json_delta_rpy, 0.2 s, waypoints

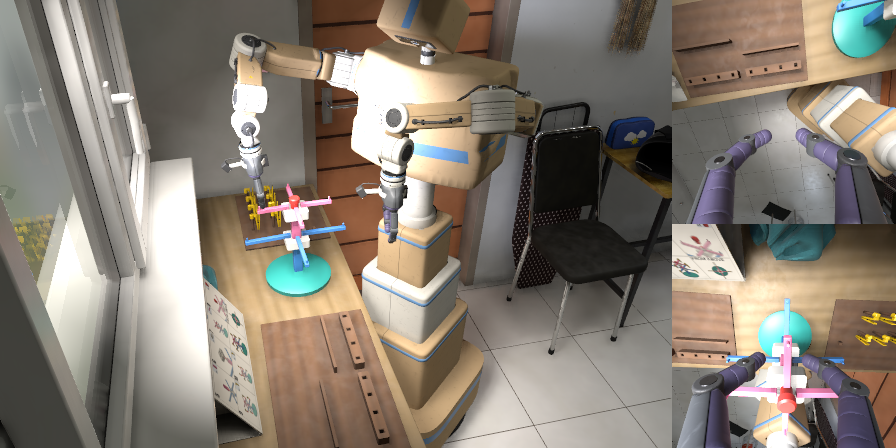R 397 -294 315, -7 5 -100, -62 -79 1, 41, tips 0 -29 146, 0 29 146. L 356 119 350, 0 0 -100, -72 -69 0, 27, tips 0 22 146, 0 -22 147. Base. Camera 1355 735 1177, -65 -51 -57, -62 79 -1

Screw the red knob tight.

{"right": {"position": {"x": -10.6, "y": 6.4, "z": 1.4}, "rotation": {"roll": 0.0, "pitch": -0.4, "yaw": 0.0}, "thumb": {"thumb_x": 0.0, "thumb_y": 0.4, "thumb_z": 0.0}, "index": {"index_x": 0.0, "index_y": 0.1, "index_z": -0.1}}, "left": {"position": {"x": 0.0, "y": 0.1, "z": 0.0}, "thumb": {"thumb_x": 0.0, "thumb_y": 0.4, "thumb_z": -0.3}, "index": {"index_x": 0.0, "index_y": 0.1, "index_z": 0.1}}}
